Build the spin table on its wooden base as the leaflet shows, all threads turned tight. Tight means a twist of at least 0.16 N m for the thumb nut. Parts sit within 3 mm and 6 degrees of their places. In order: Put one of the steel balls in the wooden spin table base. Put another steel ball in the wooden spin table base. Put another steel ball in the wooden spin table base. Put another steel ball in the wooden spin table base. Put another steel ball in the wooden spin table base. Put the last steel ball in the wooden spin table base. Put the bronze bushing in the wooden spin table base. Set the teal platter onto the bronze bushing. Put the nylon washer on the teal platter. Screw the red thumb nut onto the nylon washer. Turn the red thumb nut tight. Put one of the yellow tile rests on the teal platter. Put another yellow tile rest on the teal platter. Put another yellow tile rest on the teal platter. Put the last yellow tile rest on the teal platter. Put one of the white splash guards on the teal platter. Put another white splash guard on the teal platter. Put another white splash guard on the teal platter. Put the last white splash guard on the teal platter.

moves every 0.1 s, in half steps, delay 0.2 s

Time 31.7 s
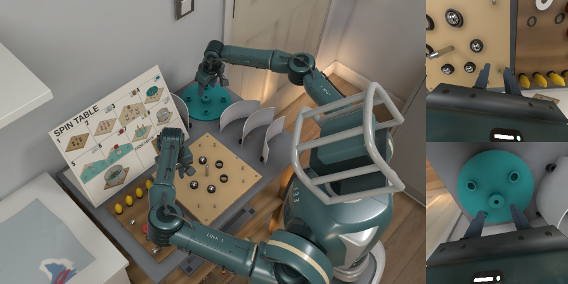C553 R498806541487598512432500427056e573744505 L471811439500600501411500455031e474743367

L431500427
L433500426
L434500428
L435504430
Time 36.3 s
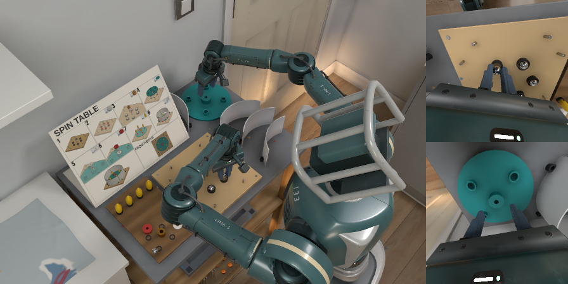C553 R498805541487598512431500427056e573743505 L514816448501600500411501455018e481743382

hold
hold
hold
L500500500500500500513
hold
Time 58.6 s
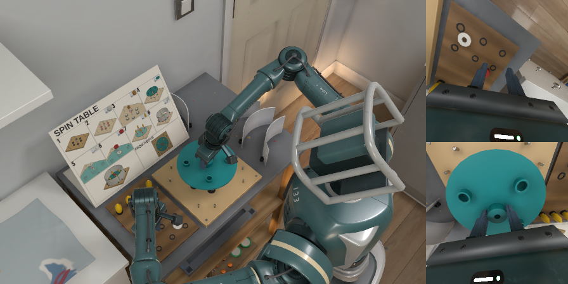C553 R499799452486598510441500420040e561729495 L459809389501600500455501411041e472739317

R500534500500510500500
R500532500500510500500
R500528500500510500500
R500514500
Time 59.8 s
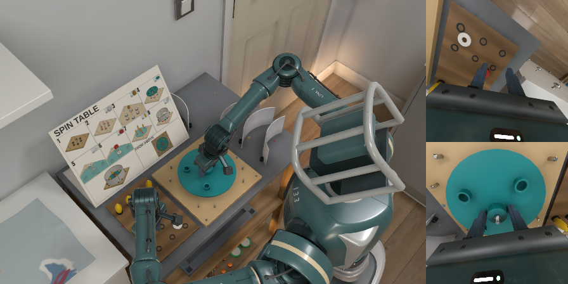C553 R499810452487598512431500427053e559735494 L459809389501600500455501411041e472739317

R500480500
R502458503500502500470
R521444515499512498500
R544442529496524498500
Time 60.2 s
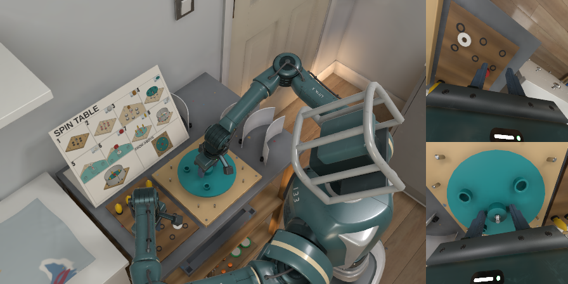C553 R499809452487598512431500427054e559734494 L459809389501600500455501411041e472739317

R559456541496534498500e556470529
R566476546495540496500
R569484546495540496500
R571484545495540496500
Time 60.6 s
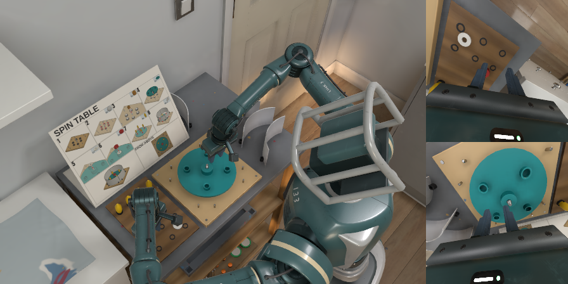C553 R507797458490599512420499440024e568728499 L459809389501600500455501411041e472739317

R571484545495542496500
R569486546496542498500
R567486548494540499500
R569486546493540497500e586504517
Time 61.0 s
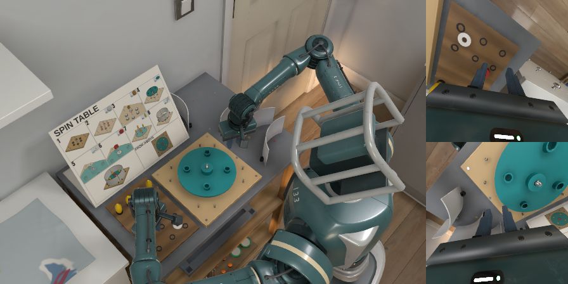C553 R523793468496599510405499468024e584727506 L459809389501600500455501411041e472739317

R568486545494540499500e587504512 L511498510
R567486543494540499500 L525498522
R568486545494540499500 L541508536
R566486546494540499500 L552524545
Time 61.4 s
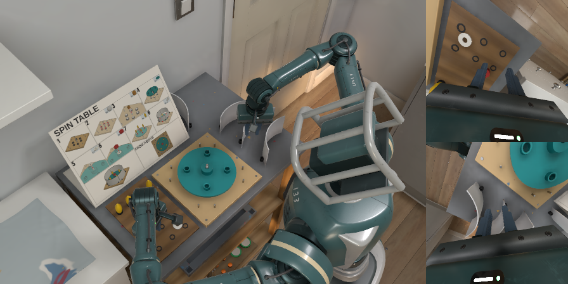C553 R538790478499600506400499498024e604728511 L459809390501600500455501411041e472739318

R562488544496538500500 L554532549
R558490539496534500500 L551532544
R545496531497528499500 L539528532
R530502521498518501500 L524520520
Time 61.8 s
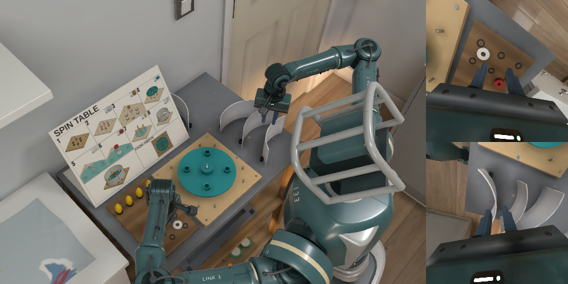C553 R553787488500600501404499529024e624734510 L470813400501600500455500411041e470740327

R514502510500508500500 L511512510
R505500504
hold
L500500500
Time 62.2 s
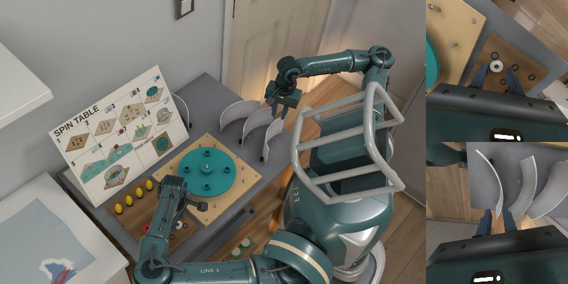C553 R560787493499600500410500543024e634739509 L476818405501600500455500411041e469742333

L500502500
L500512500
L500524500
L500520500
hold
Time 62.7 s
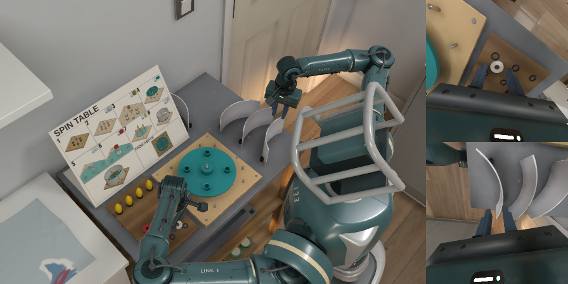C553 R560787494500600500410500543024e633739509 L476819405501600500455501411041e469743333

hold
L500500500500500500460
hold
hold
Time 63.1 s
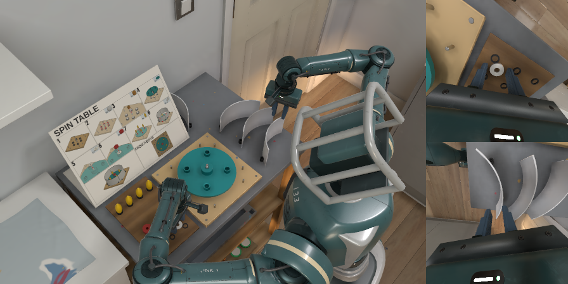C553 R560787494500600500410500543024e633739509 L476822405501600500455501411041e469744333

hold
L500496500
L501480502
L502458503
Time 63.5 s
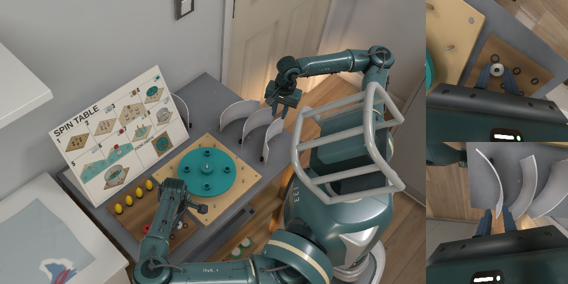C553 R560787493500600500410500543024e633739509 L476822405501600500455500411028e469744333

L508438516e502468511
L518430536e502462529
R500500500 L530442559e503468557
L539464577e505480580
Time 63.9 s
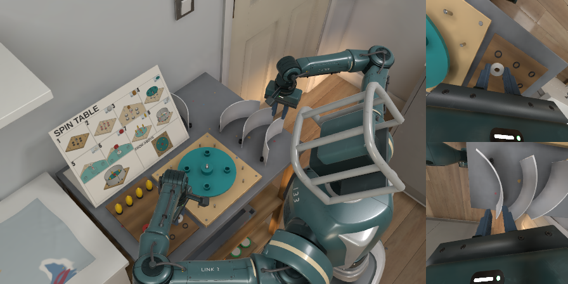C553 R560787493500600500410500543024e633739509 L477811408501600500455501411028e469740334

L542478587e509488591
L543486588
L544490590
L545492587
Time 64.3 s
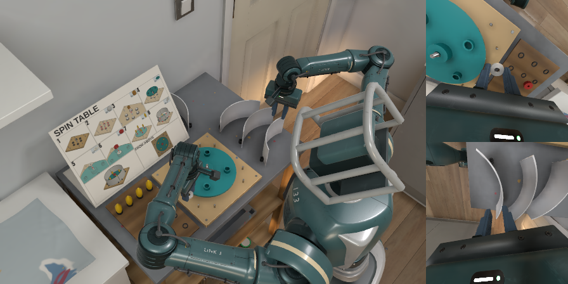C553 R560787493500600500410500543024e633739509 L486803425501600500455500411028e470735350

L543492584
L539492577e534498578
L530498559e529498557
L519504538
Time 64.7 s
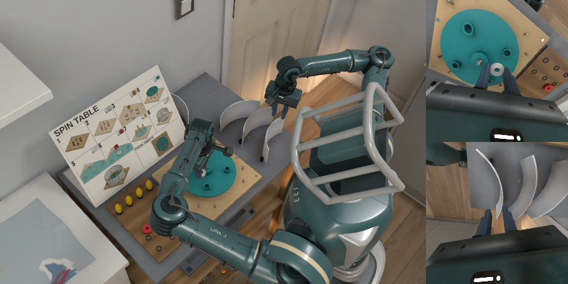C553 R560787493500600500410500543024e633739509 L495801444501600500455500411028e476736370

L509506518
L501502506
hold
hold
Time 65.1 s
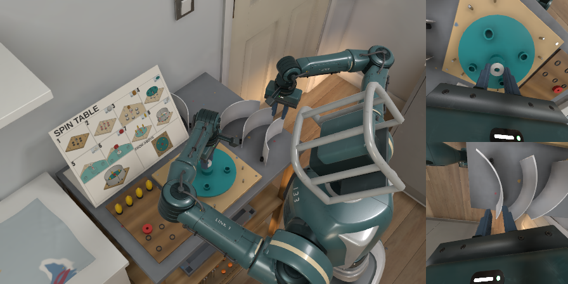C553 R560787493500600500410500543024e633739509 L499802452501600500455501411028e481736379

L502506499
L502512499500504500500
L500516500500516500500
L497518499500528500500
L499520498500534500500
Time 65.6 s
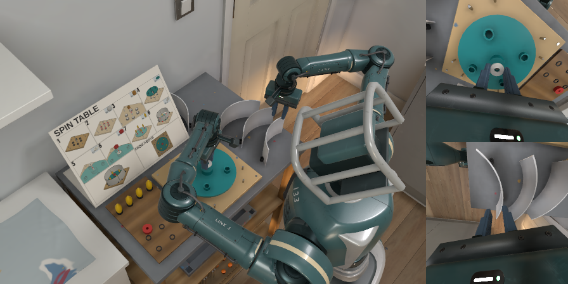C553 R560787493500600500410500543024e633739509 L499803452501600500454501411028e480737379

L500520500500534500500
L500514500500522500500
L500506500
hold
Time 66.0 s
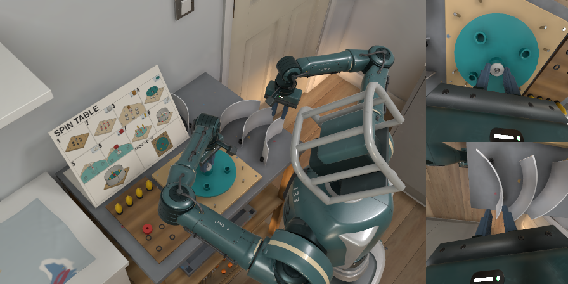C553 R560787493500600500410500543024e633739509 L499807451501600500434501425028e480740379

hold
L500500500500500500514
hold
hold
hold
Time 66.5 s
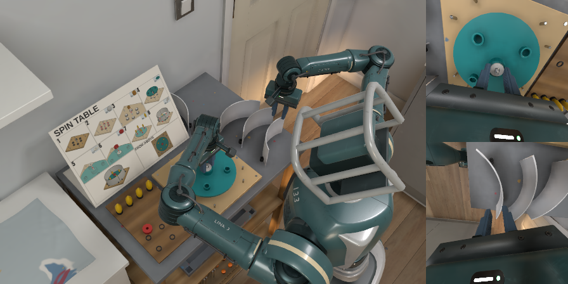C553 R560787493500600500410500543024e633739509 L499808451501600500432501427031e480740380

L499488498
L495468496
L481458481500502500500e491474478
L458460455500506500500e477472448
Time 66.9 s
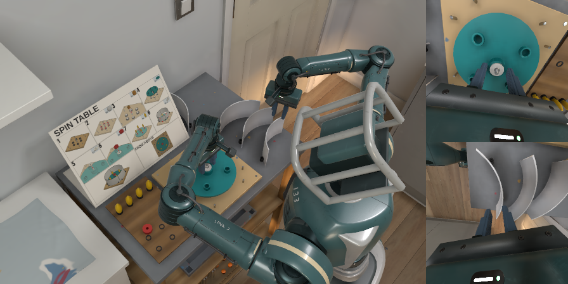C553 R560787493500600500410500543024e633739509 L499807451501600500432501427042e480740379

L442472437500508500500e469484432
L434488428500510500500e468492423
L433498426500512500500
L433500426500510500500
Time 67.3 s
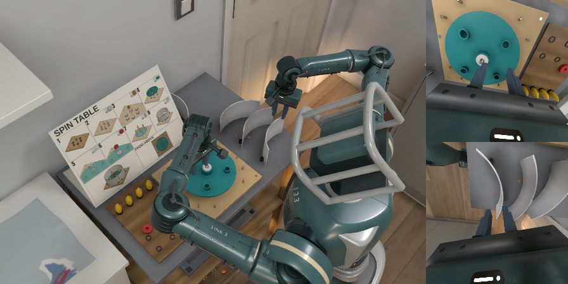C553 R560787493500600500410500543024e633739509 L490799443501600500429501430042e476735369

L433500426498510501500
L432500425498510501500
L431500427500510500500e493500424
L431500427500510500500e497500431
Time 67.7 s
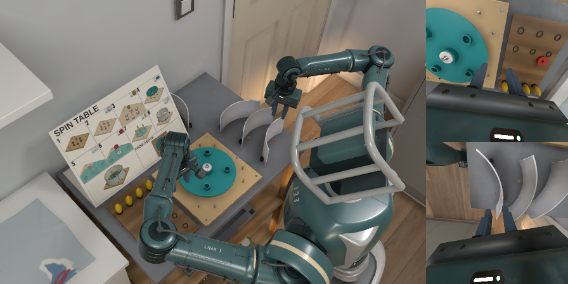C553 R560787493500600500410500543024e633739509 L475799426500600500423501436042e470736351

L434508428500510500500e499508434
L438526430498510501500e501518441
L448546443498508501500e501522457
L467566466500506500500e500530477
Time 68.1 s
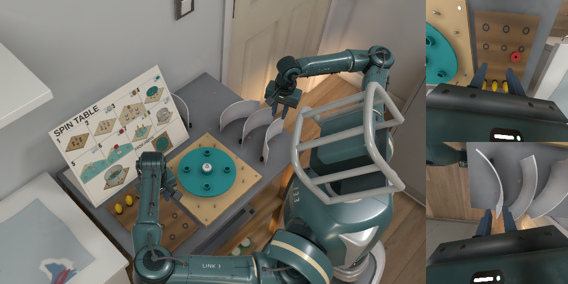C553 R560787493500600500410500543024e633739509 L460799409501600501418501442042e469737335

L483570485e499526494
L494552494e498522501
L499530498e499512503
Re502496499 L500512500e498506501
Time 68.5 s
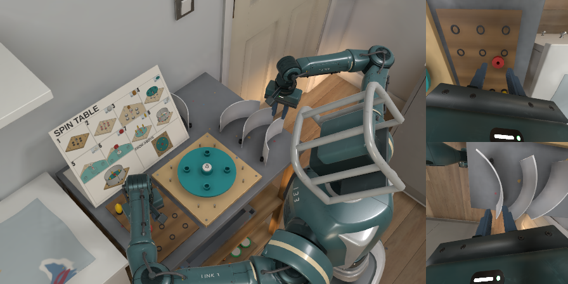C553 R560787493500600500410500543024e633739509 L453812401501600500416501446042e469742329

Le499500503
hold
hold
L500512500
